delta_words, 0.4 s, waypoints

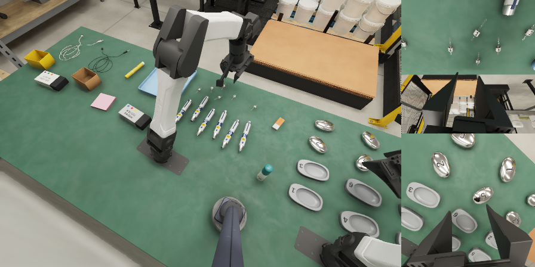R 528 519 215, 1 97 25, 94 -9 34, 75. L 125 561 597, 16 94 29, -78 -6 63, 42. Camera 629, 0 86 50, 100 0 0

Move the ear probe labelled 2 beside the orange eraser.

L left 10 down 6 away 9 tipnear 2 ccw 4 close 10
